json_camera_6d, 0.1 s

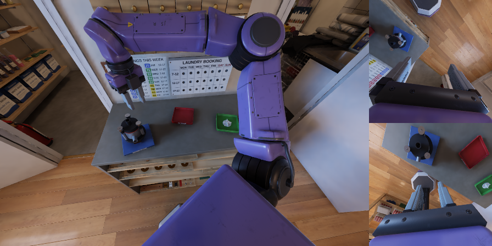R -177 -77 450, 1 64 77, 64 -59 49, 38. L -445 -53 233, 0 64 77, -77 49 -41, 94. Base. Head -40 50. Camera 630, 0 -64 -77
{"right": {"position": [-0.177, -0.077, 0.450], "rotation": [-0.769, -0.489, 0.412, 0.640, -0.594, 0.488], "gripper": 0.038}, "left": {"position": [-0.445, -0.053, 0.233], "rotation": [0.642, 0.592, -0.488, -0.767, 0.494, -0.409], "gripper": 0.094}, "base": [0.000, 0.000, 0.000], "head": [-0.697, 0.880]}

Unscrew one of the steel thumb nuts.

{"right": {"position": [-0.195, -0.068, 0.483], "rotation": [-0.246, -0.746, 0.619, 0.969, -0.193, 0.153], "gripper": 0.038}, "left": {"position": [-0.446, -0.052, 0.233], "rotation": [0.642, 0.591, -0.489, -0.767, 0.495, -0.409], "gripper": 0.094}, "base": [0.000, 0.000, 0.000], "head": [-0.695, 0.880]}
